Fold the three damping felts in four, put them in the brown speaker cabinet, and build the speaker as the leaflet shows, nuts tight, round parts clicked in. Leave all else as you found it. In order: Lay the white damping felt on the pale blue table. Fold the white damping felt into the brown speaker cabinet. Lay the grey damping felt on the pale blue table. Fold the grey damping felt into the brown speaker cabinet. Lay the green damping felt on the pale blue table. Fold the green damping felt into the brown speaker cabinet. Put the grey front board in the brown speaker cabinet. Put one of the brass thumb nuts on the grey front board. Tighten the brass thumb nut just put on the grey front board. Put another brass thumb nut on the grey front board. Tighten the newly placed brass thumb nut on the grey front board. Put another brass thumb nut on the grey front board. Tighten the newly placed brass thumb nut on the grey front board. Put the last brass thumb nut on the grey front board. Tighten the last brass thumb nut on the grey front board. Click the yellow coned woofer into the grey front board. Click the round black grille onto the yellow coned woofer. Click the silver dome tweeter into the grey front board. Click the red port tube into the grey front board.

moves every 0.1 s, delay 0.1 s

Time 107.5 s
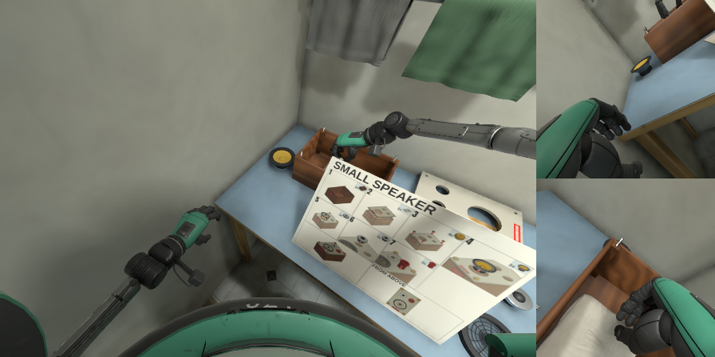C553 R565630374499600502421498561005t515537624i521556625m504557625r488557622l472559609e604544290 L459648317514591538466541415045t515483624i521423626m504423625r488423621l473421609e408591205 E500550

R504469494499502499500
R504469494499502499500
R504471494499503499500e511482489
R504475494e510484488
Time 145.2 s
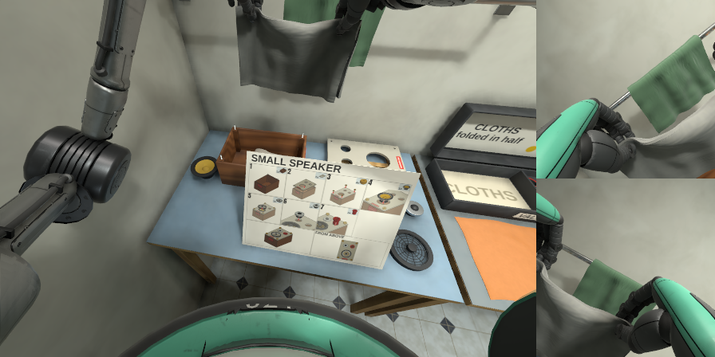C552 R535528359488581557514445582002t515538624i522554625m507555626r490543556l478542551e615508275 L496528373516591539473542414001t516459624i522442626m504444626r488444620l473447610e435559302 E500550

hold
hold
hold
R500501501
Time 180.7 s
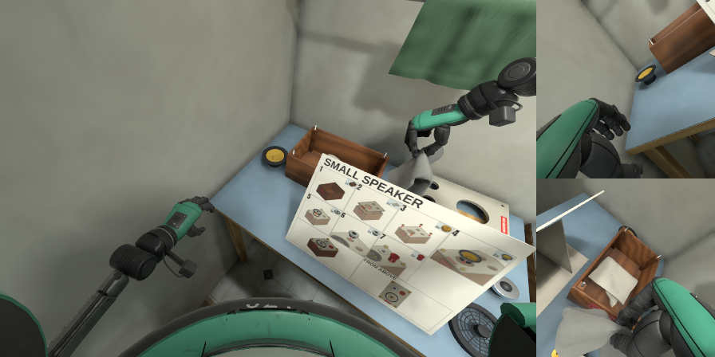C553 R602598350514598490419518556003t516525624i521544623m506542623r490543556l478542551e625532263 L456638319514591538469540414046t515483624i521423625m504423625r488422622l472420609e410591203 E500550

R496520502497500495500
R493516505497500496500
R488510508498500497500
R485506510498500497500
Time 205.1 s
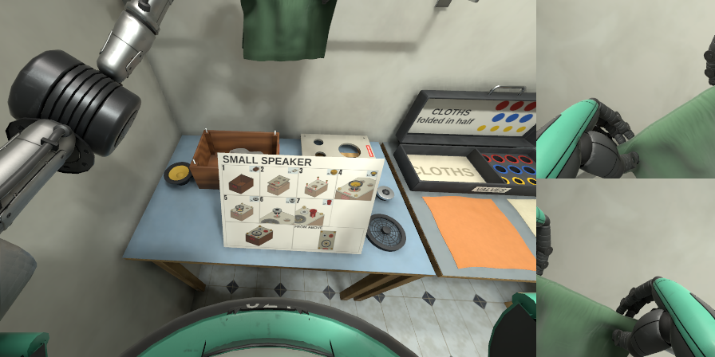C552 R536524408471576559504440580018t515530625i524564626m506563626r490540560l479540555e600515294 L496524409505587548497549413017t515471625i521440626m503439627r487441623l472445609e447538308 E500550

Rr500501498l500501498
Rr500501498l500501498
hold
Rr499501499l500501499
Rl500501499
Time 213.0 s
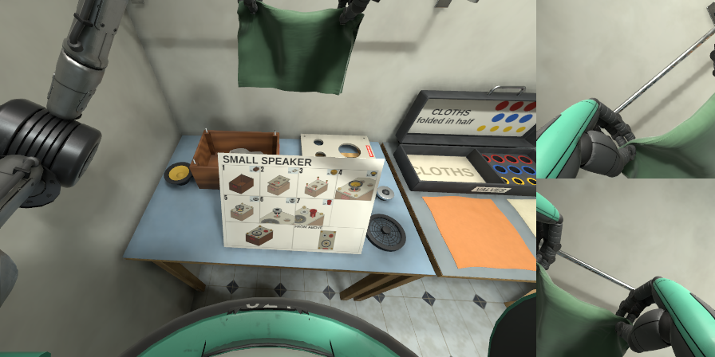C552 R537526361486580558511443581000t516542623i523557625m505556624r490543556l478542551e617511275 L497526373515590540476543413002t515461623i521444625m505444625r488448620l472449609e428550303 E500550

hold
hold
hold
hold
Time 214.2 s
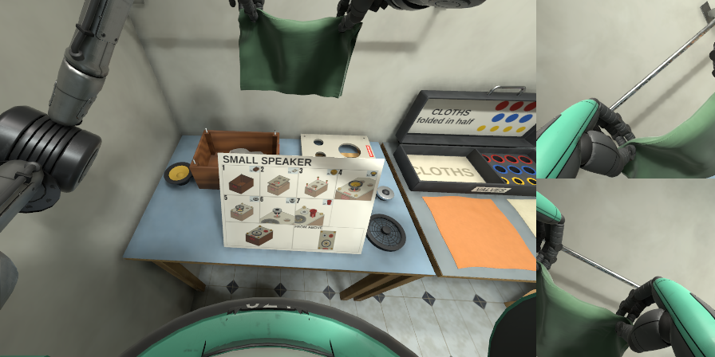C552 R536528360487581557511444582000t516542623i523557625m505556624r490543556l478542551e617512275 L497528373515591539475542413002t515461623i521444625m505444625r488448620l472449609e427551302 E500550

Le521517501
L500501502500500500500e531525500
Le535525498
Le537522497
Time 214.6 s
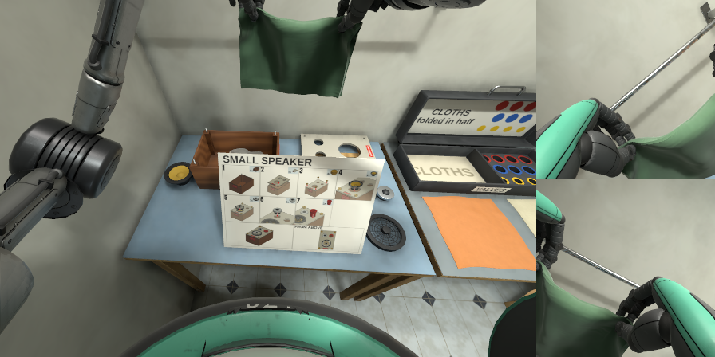C552 R536528360487581557511444582000t516542623i523557625m505556624r490543556l478542551e617512275 L497528373516591539475542413002t515461623i521444625m505444625r488448620l472449609e435557303 E500550

R500501501 Le538519495
L500502501e538516494
L500502501e526509495
hold
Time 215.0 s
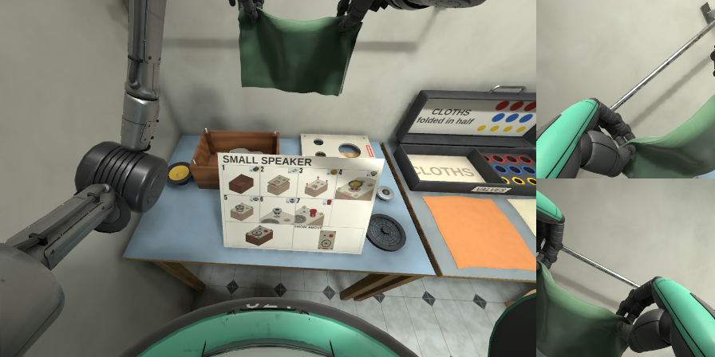C552 R536528359487581557511444582000t516542623i523557625m505556624r490543556l478542551e617512275 L497528373516591539475542413002t515461623i521444625m505444625r488448620l472449609e450565301 E500550

hold
hold
hold
B500500501
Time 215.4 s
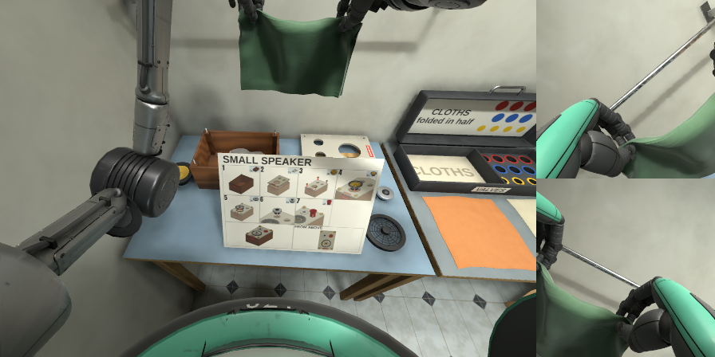C552 R536528360487581557511444582000t516542623i523557625m505556624r490543556l478542551e617512275 L497528373516591539475542413002t515461623i521444625m505444625r488448620l472449609e453566301 E500550

B500500509
B499501522
B499502537
R498501502500501499500 B498502550
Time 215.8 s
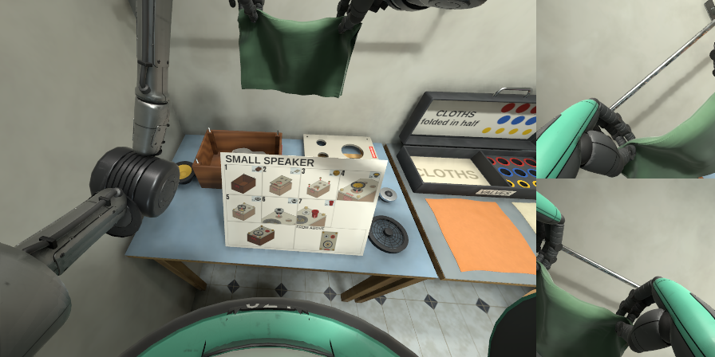C552 R536528360487581557511444582000t516542623i523557625m505556624r490543556l478542551e616512277 L497528373515591540475542413002t515461623i521444625m505444625r488448620l472449609e452566300 E500550

B498503561
B497503569
B498503575
B497503578
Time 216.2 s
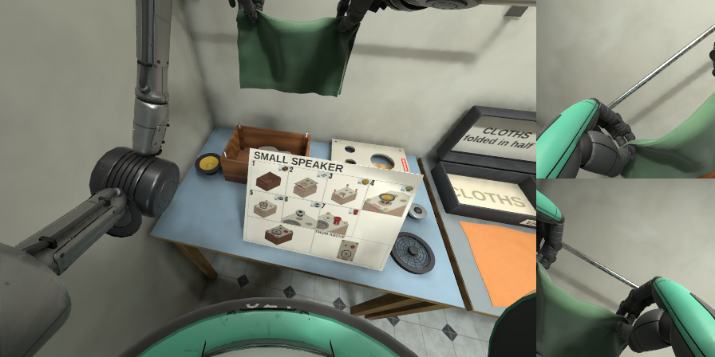C552 R536528360488581557512444582000t517542623i523557625m505556624r490543556l478542551e617512276 L497528373516591540475542413002t515461623i521444625m505444625r488448620l472449609e453566300 E500550

B497503578
R500501501 B497503575
B497503572
B497503563
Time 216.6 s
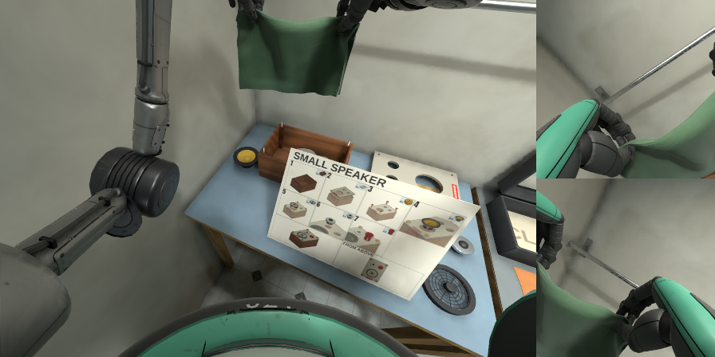C552 R536528360488581558512444582000t517542623i523558625m505555624r490543556l478542551e615512277 L497528373515590540474542413002t515461623i521444625m505444625r488448620l472449609e451566301 E500550

B498503552
B500501540
B502500526
B503499511
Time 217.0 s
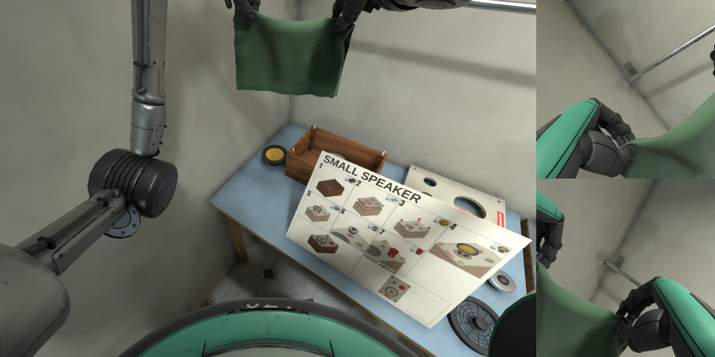C552 R534528360488581557512444582000t517541623i523558625m505555624r490543556l478542551e613511278 L495528373516590540475542413002t514461623i521444625m505444625r487448621l472449609e449567301 E500550

hold
hold
hold
hold
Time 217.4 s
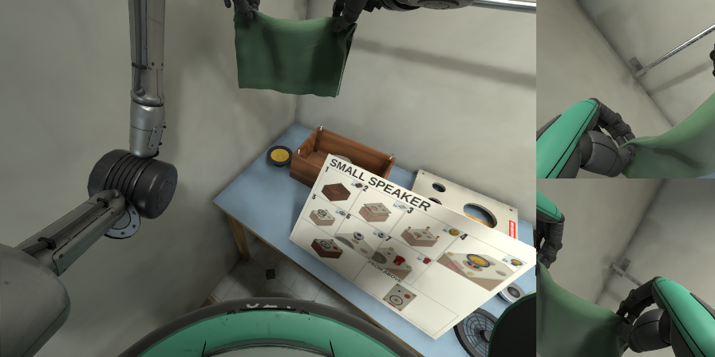C553 R534529359488581557512444582000t517541623i523558625m505555624r490543556l478542551e612511276 L495528372515591539474542413002t514461623i521444625m505444625r487448621l472449609e448567299 E500550

L496501500
hold
hold
hold
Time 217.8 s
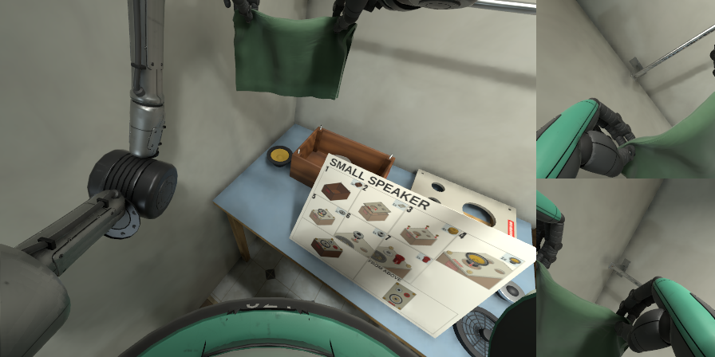C553 R534528359488581558512444582000t517541623i523558625m505555624r490543556l478542551e613511276 L495528372516590540475542413002t514461623i521444625m505444625r487448621l472449609e449567299 E500550

hold
hold
hold
R496507499500501499500 L497508501500501500500e495500500
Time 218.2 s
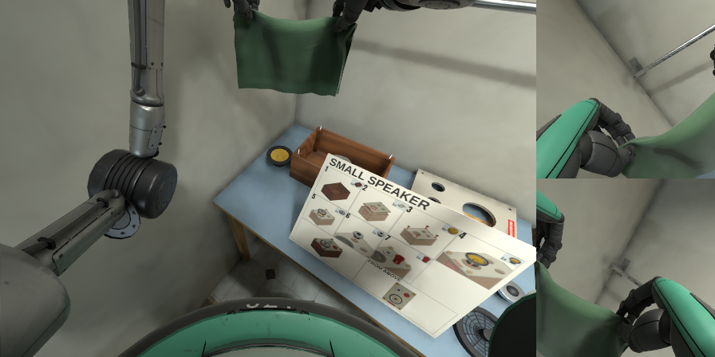C553 R534528359488581557512444582000t517541623i523558625m505555624r490543556l478542551e613511276 L495528372515591540474542413002t514461623i521444625m505444625r487448621l472449609e449567299 E500550

R494515497500502499500 L496515500500502500500e485503499
R491526494499503498500 L495527500500504500500e475509495
R488535491498504497500 L493536500500506501500e469512491
R486541489498505496500 L492542500499507501500e469515487
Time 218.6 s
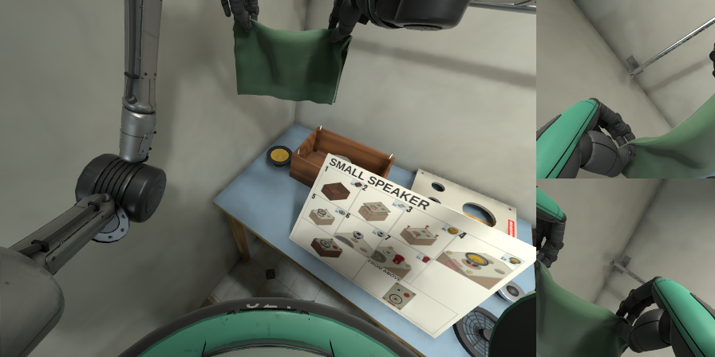C553 R533534357490581557513444582000t517541623i523558625m505555624r490543556l478542551e611511278 L494533371516590539472543414002t514461623i521444625m505444625r487448621l472449609e442570298 E500550

R485543488499505496500 L492544500499507501500e478519484
R485544488499506496500 L493545500500507501500
R486544488498506496500 L493545500500507501500
R486545488498505496500e481510519 L493545499499507500500
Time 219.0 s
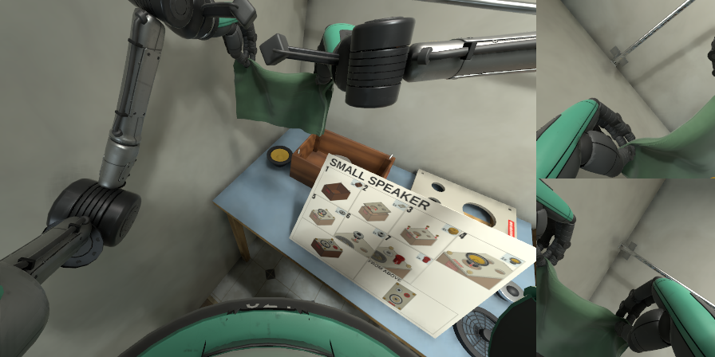C553 R528551352499583556516444581000t517541623i523558625m505555624r490543556l478542551e605513286 L492551371518591538463542417002t515461623i521444625m505444625r487448621l472449609e431578291 E500550

R486544489498505496500e482509518 L492545500499506500500
R488542492498504496500e482513516 L494543501500505501500
R492540495499503497500e487516512 L496541502500504501500
R497539500e494518507 L499539503
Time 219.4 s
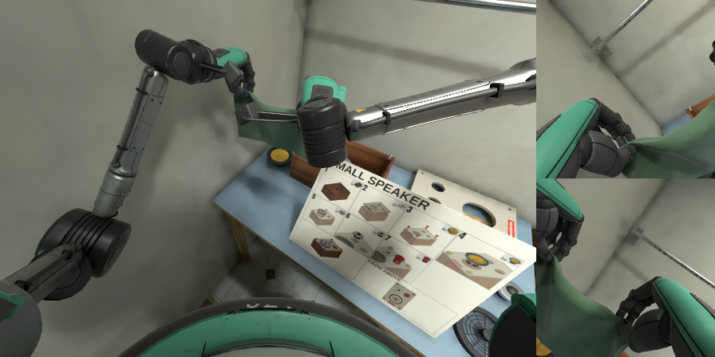C553 R524568347508584554519445582000t517541623i523558625m505555624r490543556l478542551e595518296 L489568370520591536455541420002t515461623i521444625m505444625r488448621l472449609e426587281 E500550

R501538503499501500500e501517503 L501538505499501500500
R502536505e502515502 L502537505
R502536505e502515501 L502537505e505507497
R501536505e503516501 L502536506e506507491
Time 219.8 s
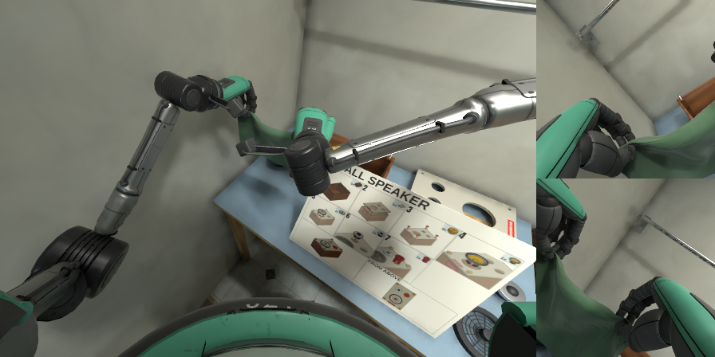C553 R524583347510584553520446582000t517541623i523557625m505555624r490543556l478542551e591525299 L490583371521592534453540421002t515461623i521444625m505444625r488448621l472449609e424591276 E500550

R501535505e503516500 L501535506
R502536505e502516500 L502536505
R503536505e501516500 L502537505
R502535505e500516500 L502536505
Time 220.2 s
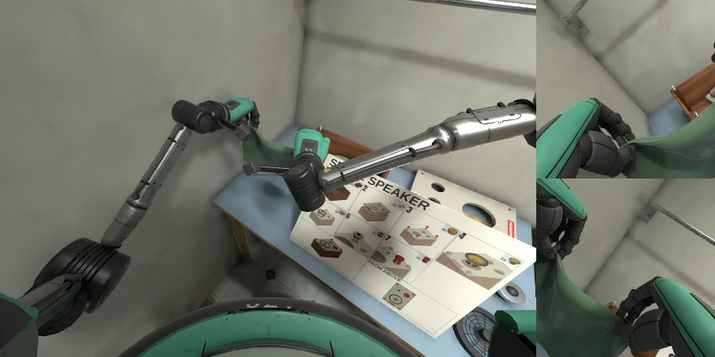C553 R525598349510584553520446582000t517541623i523557625m505555624r490543556l478542551e589532301 L491598373521591535453540421002t515461623i521444625m505444625r488448621l472449609e426594271 E500550

R501532505e500514500 L501532505
R501524504 L500525504
R500517503 L500517502
R499508502 L500508502
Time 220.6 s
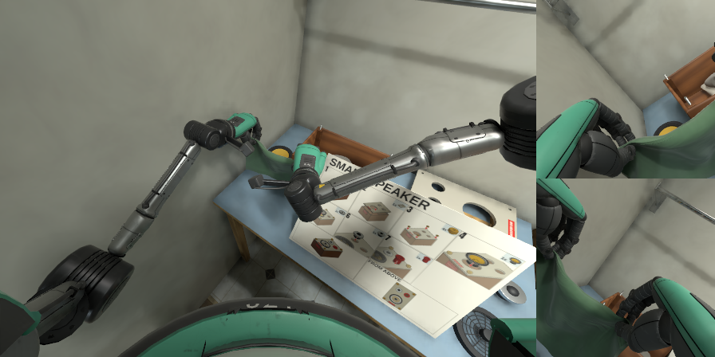C553 R526610350510584553520446582000t517541623i523557625m505555624r490543556l478542551e586538302 L492610375521592534453540421002t515461623i521444625m505444625r488448621l472449609e427596269 E500550

R499504501
L499502501
hold
hold
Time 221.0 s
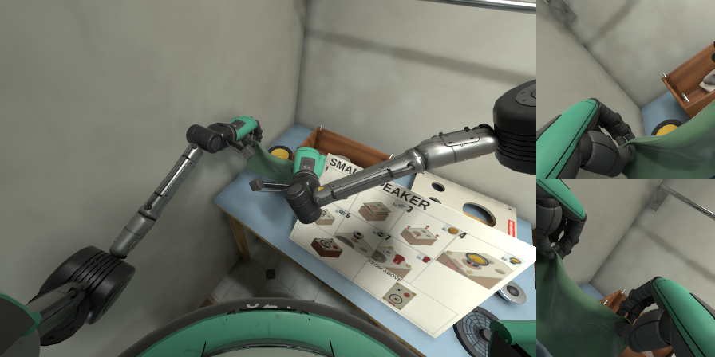C553 R526612350509584553520446582000t517541623i523557625m505555624r490543556l478542551e586540302 L492612375521591535453540421002t515461623i521444625m505444625r488448621l472449609e427596269 E500550

hold
L498502501
R498501501
hold
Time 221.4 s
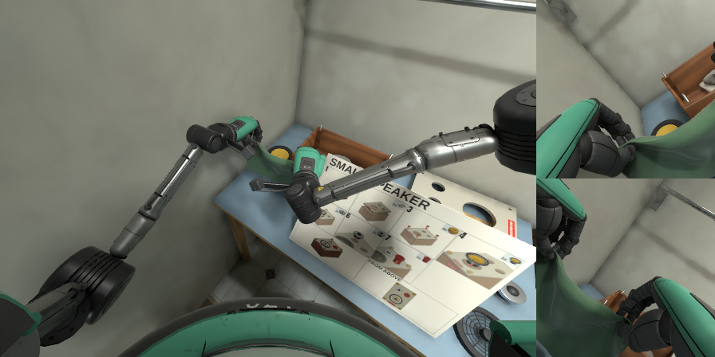C553 R526612350509584553520446582000t517541623i523557625m505555624r490543556l478542551e586540302 L493612375521591535453540421002t515461623i521444625m505444625r488448621l472449609e427596269 E500550

hold
hold
hold
hold
R498504499 L497503499
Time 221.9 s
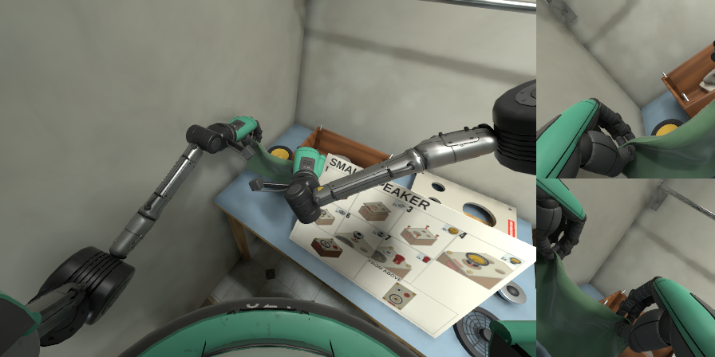C553 R526612350509584553520446582000t517541623i523557625m505555624r490543556l478542551e586540302 L492612375521591535454540421002t515461623i521444625m505444625r488448621l472449609e427596269 E500550

R496506497 L496506497
R494510494 L494510494
R492512493 L492513492500501500500
R492514491 L491514491
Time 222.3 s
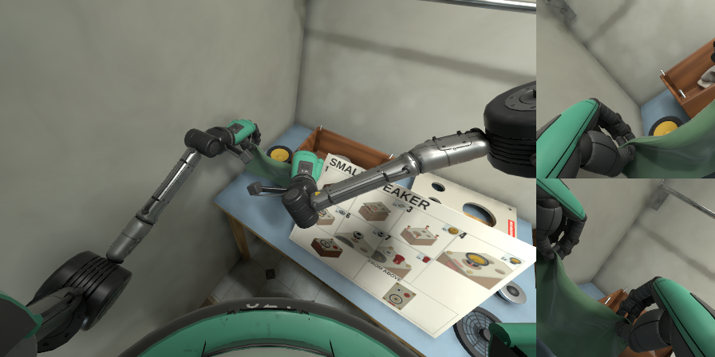C553 R524614348509584553520446582000t517541623i523557625m505555624r490543556l478542551e585541303 L491614373521592535453540421002t515461623i521444625m505444625r488448621l472449609e426597267 E500550

R491514491501500500500 L491515491
R491516490e494508501 L491516490
R491516490 L491516490500500500500
R491515490 L491515490
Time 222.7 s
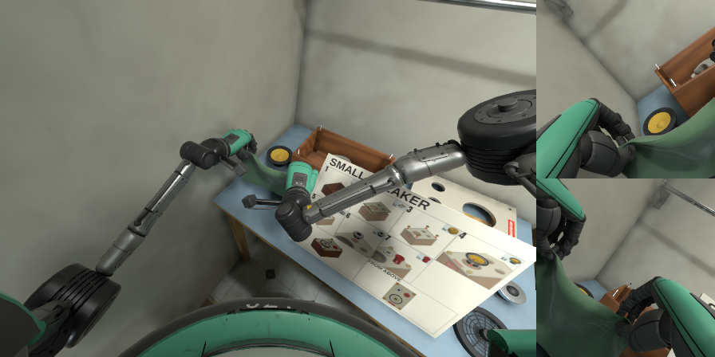C553 R521620344509584554520445581000t517541623i523557625m505555624r490543556l478542551e581546303 L488620368521591535453540422002t515461623i521444625m505444625r488448621l472449609e423598262 E500550

R491515490 L491516490
R491515490e499515497 L490516491
R491515490e502519495 L491515491
R491515490e501518495 L491515490
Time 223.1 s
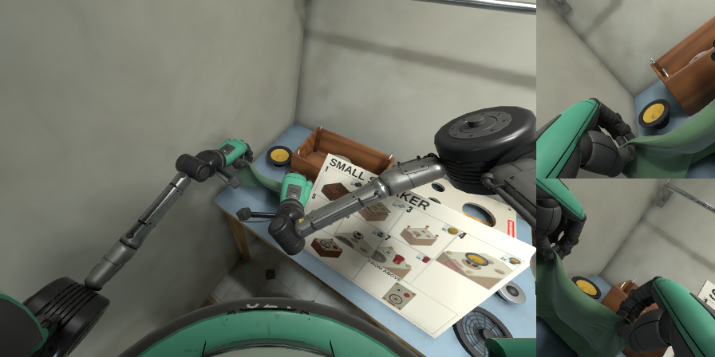C553 R519625340509584554520445581000t517541623i523557625m505555624r490543556l478542551e577552304 L485625365521591535453541422002t515461623i521444625m505444625r488448621l472449609e420599257 E500550

R491515490 L491515490
R491515490 L490515490
R491515490 L490515490
R491515490 L490515490
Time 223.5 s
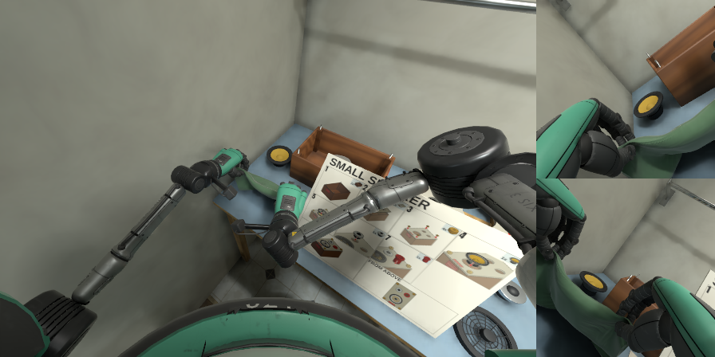C553 R515631335510584554520445581000t517541623i523557625m505555624r490543556l478542551e574559302 L481631359521591535453541422002t515461623i521444625m505444625r488448621l472449609e416599251 E500550

R490514490e497514495 L491515490
R491515490e500517492 L490515490
R490515489e500516492 L491516490
R491515489e497514493 L491515490
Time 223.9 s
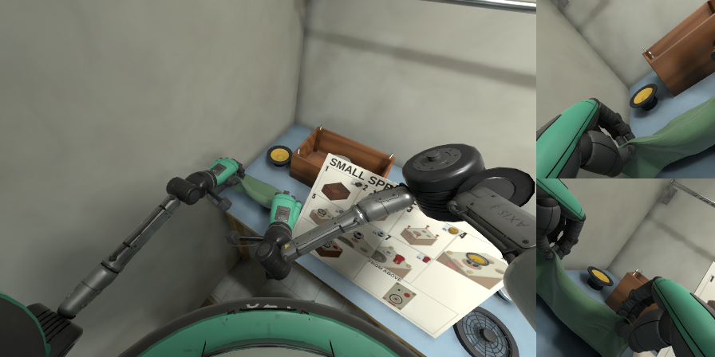C553 R512637330510584554520445581000t517541623i523557625m505555624r490543556l478542551e571566300 L477636355521591535453541422002t515461623i521444625m505444625r488448621l472449609e413599247 E500550

R491515489e499515492 L491516489
R491515490e501517490 L490515490
R490515490e500517490 L490515490
R491515491e500516489 L491516490
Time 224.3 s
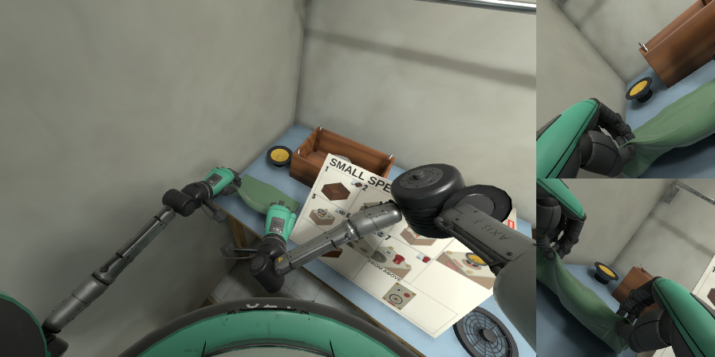C553 R508642326510584554520445581000t517541623i523557625m505555624r490543556l478542551e568573297 L474642350521591535453541422002t515461623i521444625m505444625r488448621l472449609e411598242 E500550

R491515490e502517488 L492516490
R491514490e501515489 L491515491
R492513491e501514489 L491514492
R493510494e503510490 L493510494
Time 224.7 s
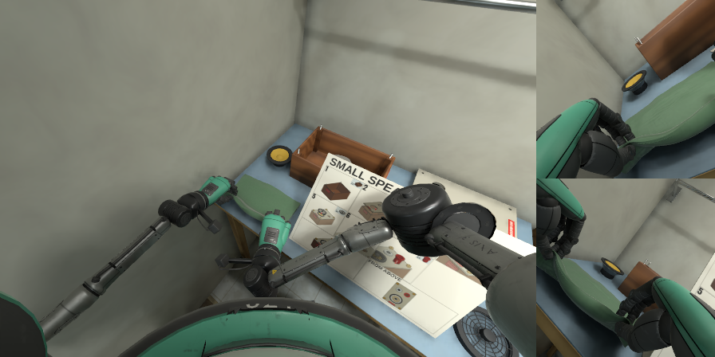C553 R505648321510584554520445581000t517541623i523557625m505555624r490543556l478542551e566580292 L471647346521591535453541422002t515461623i521444625m505444625r488448621l472449609e408597239 E500550

R495508496e505508492 L495509496
Re506504496
R499503500
L499501501
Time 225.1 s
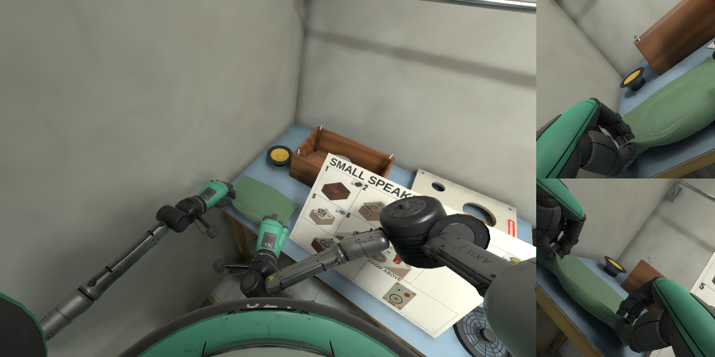C553 R504650319510584554520445581000t517541623i523557625m505555624r490543556l478542551e565584289 L470650344521591535453541422002t515461623i521444625m505444625r488448621l472449609e407596238 E500550

hold
Rt501522489 Lt503476490i499516494
Rt500512494i499495498m501496497r500499502l500499501 Lt502487495i499508497m500501499r500495501l499494501
Rt499492500i500509500m501510500r500498506l501499503 Lt501507500i499492500m499489500r500486501l498484502
Rt498477501i501518501m501520501l501498507 Lt500521501i499481500m499481500r500482501l500477500
Rt498474502i501519501m501521502l500499505 Lt500523502i500480500m500482500r500481500
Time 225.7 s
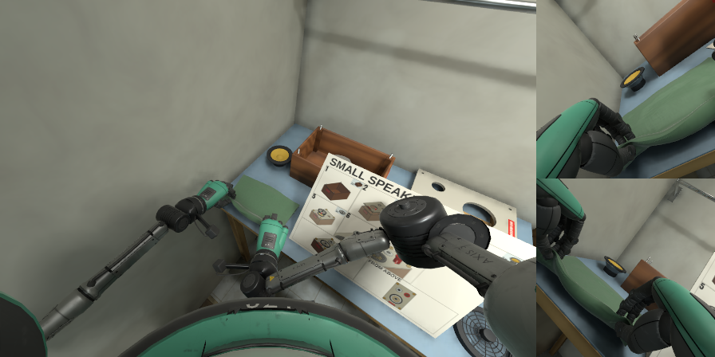C553 R504650319510584554520445581001t517541623i523558625m505556624r490542557l478541551e566584288 L470650344521591535453541422003t515461623i522443626m505442626r487444621l471445610e406596237 E500550

Rt499482501i500511500r500500502
Rt500494500m500504500r500500502l500500502 Lt500506500i500495499m500496500l501494499
Rt500499500r500500502
Rr500500502l500500502 Ll501497500
